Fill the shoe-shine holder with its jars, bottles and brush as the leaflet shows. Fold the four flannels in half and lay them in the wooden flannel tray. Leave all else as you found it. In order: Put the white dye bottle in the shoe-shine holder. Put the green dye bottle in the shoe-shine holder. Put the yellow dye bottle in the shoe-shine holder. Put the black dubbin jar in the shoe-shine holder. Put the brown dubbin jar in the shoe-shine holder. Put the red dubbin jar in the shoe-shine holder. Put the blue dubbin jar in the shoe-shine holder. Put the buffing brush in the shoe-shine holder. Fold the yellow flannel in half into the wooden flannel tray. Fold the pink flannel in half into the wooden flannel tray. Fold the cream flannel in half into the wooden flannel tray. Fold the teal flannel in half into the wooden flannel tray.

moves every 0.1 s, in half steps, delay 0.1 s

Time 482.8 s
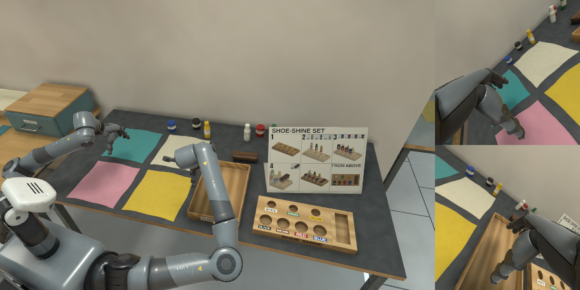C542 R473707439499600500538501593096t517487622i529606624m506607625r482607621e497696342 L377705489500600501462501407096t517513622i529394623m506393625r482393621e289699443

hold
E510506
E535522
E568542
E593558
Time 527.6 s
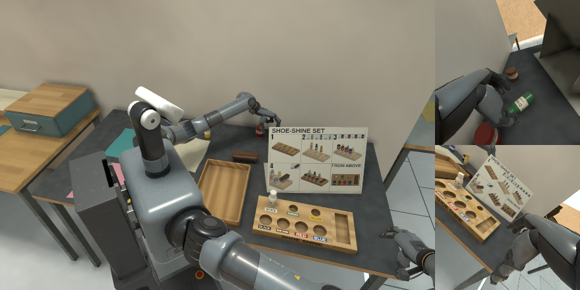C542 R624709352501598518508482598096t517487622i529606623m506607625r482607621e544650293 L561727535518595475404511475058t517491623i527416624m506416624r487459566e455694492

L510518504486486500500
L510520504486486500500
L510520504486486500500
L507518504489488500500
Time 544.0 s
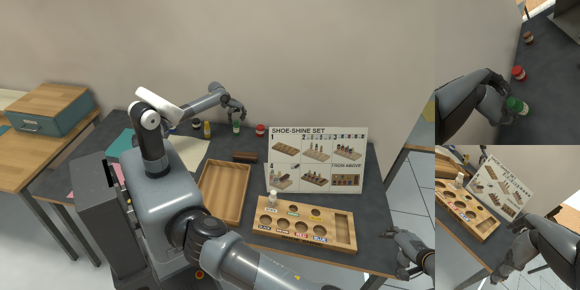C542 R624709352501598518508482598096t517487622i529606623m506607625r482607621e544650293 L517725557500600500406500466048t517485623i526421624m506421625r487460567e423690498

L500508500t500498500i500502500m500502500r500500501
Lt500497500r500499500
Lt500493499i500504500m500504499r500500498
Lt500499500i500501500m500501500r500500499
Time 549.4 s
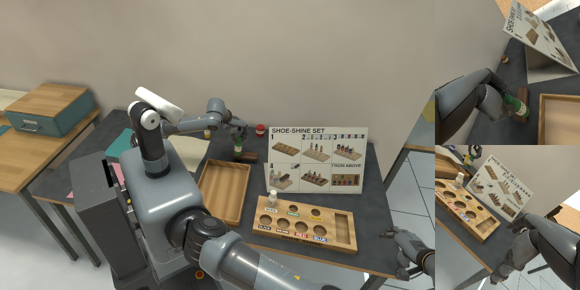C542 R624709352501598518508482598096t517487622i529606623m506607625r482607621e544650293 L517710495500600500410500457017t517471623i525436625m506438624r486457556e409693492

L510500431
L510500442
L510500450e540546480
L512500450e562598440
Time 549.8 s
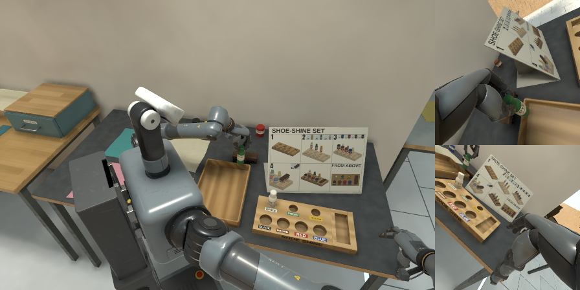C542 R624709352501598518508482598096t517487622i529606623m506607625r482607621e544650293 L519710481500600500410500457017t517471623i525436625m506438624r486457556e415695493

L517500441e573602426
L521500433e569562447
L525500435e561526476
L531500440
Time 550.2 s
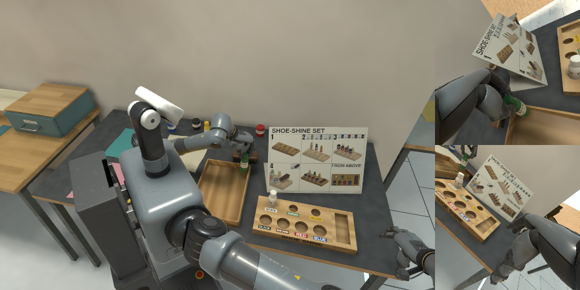C542 R624709352501598518508482598096t517487622i529606623m506607625r482607621e544650293 L523710468500600500410500457017t517471623i525436625m506438624r486457556e428712481

L537500449
L545500452
L551500452
L558498453t502488497i499509497m500505498
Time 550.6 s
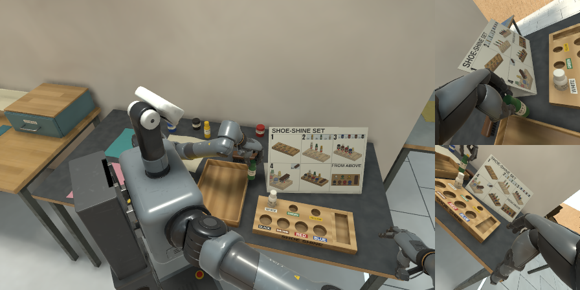C542 R624709352501598517508482598096t517487622i529606623m506607625r482607621e544650293 L531710456500600500410500457017t517471623i525436625m506438624r486457556e441713480

L561498456
L561500459
L562500460
L563500462
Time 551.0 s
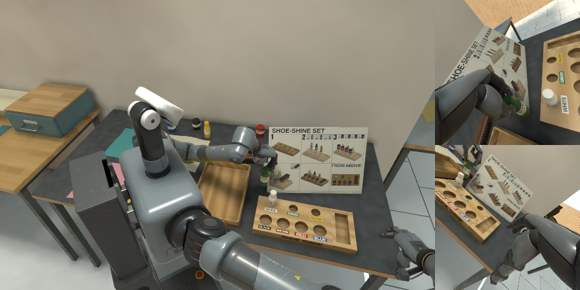C542 R624709352501598518508482598096t517487622i529606623m506607625r482607621e544650293 L544710447499600500409500457017t517471623i525437625m506438624r486457556e457712476

L565500466
L565502466
L563504467
L559506463
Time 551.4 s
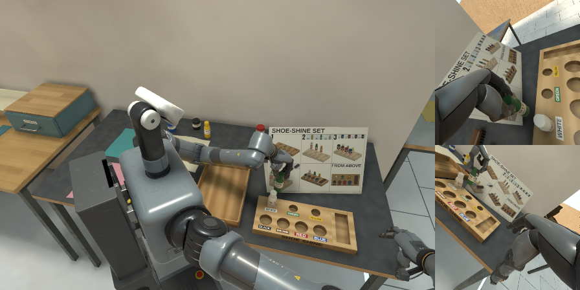C542 R624709352501598518508482598096t517487622i529606623m506607625r482607621e544650293 L558711439499600500410500457017t517471623i525437625m506438624r486457556e470709470

L552506453
L541508447
L525512446e528490474
L511516455
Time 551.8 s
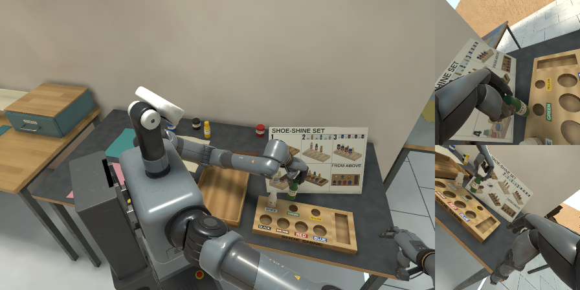C542 R624709352501598518508482598096t517487622i529606623m506607625r482607621e544650293 L569712429500600500410500457017t517471623i525437625m506438624r486457556e480705463

L501518470
L497518483
hold
hold
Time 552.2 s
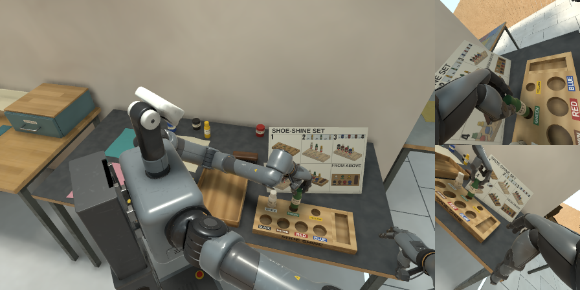C542 R624709352501598518508482598096t517487622i529606623m506607625r482607621e544650293 L571716422500600500409500457017t517471623i525437625m506438624r486457556e481706460

hold
hold
L494504503497500497500
L492510503497500494500
L493512501
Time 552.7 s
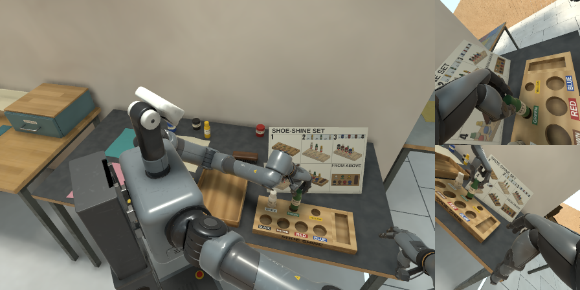C542 R624709352501598518508482598096t517487622i529606623m506607625r482607621e544650293 L570717422501600499409500457017t517471623i525437625m506438624r486457556e480706461

L496510501
L500510500
L500512500
L500514500
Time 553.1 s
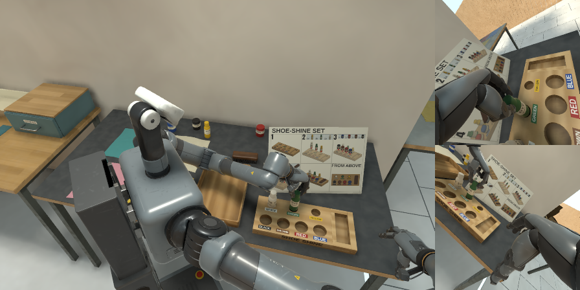C542 R624709352501598518508482598096t517487622i529606623m506607625r482607621e544650293 L570719422503600499409502458017t517471623i525437625m506438624r486457556e478708461

L499516501
L499514501
L500512500
L500508500
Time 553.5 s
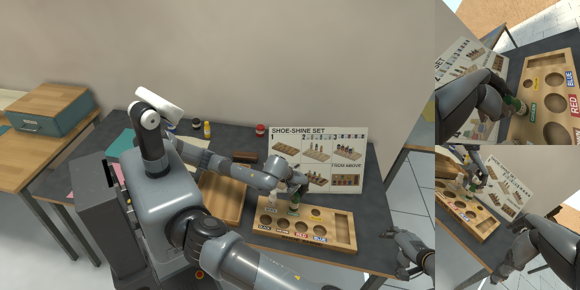C542 R624709352501598518508482598096t517487622i529606623m506607625r482607621e544650293 L569723422502600499409502457017t517471623i525437625m506438624r486457556e477709461

L500506500
L500504500
L500504500
hold
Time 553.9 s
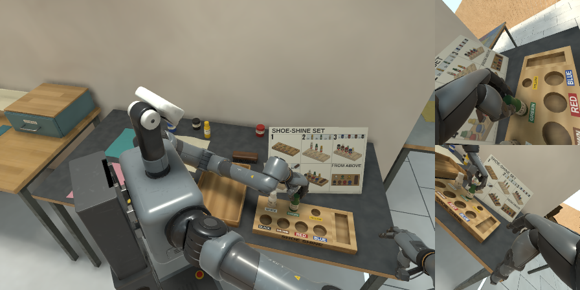C542 R624709352501598518508482598096t517487622i529606623m506607625r482607621e544650293 L570724422502600499409502458017t517471623i525437625m506438624r486457556e476709461

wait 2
Lt501494499i500504499m500502500
Lt500500501i500501500m500501500
Lt500501500i500499500m500499500
Lt500501500i500498500m500498500
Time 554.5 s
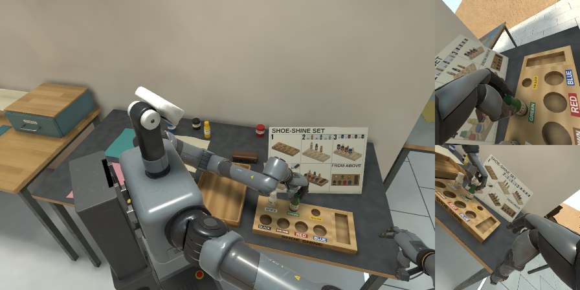C542 R624709352501598518508482598096t517487622i529606623m506607625r482607621e544650293 L570725422503600499409502458020t517473624i525436625m506438625r486457556e476709461

Lt500501499i500497500m500497500
Lt500502500i500497500m500497500
Lt500508500i501492500m500491500r500502504
Lt500510500i501490500m500488500r500501505
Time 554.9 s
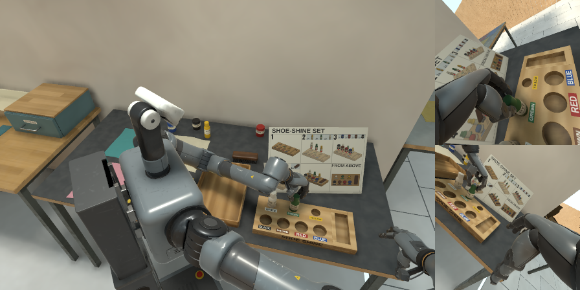C542 R624709352501598518508482598096t517487622i529606623m506607625r482607621e544650293 L570725422503600499409502458024t517474624i525433625m506434625r486457556e476709461

Lr500501505
Lr500501506
hold
Lr500501504
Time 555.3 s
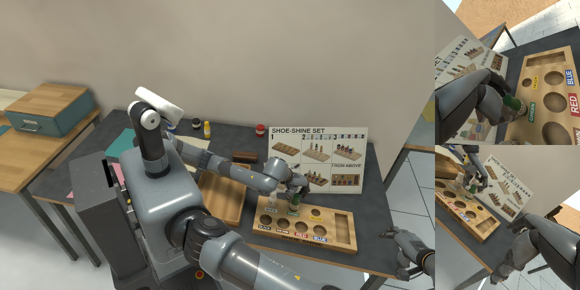C542 R624709352501598518508482598096t517487622i529606623m506607625r482607621e544650293 L570725422503600499409502458044t517483624i526423625m506423625r487459563e476709461

Lr500501503
hold
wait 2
L500478500
L499456501
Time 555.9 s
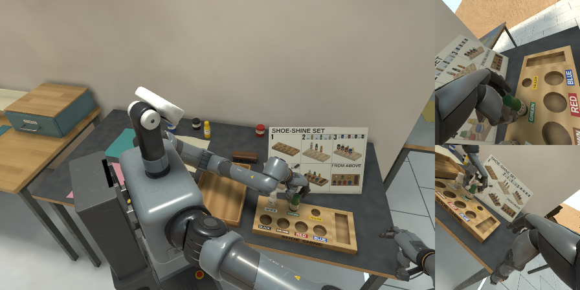C542 R624709352501598518508482598096t517487622i529606623m506607625r482607621e544650293 L570725422503600499409502458044t517484624i526423625m506423625r487460567e476709461

L494446506
L486446514500500503500t500501500i500499500m500499500
L469452534501500504500e496490524
L451464550503500503500
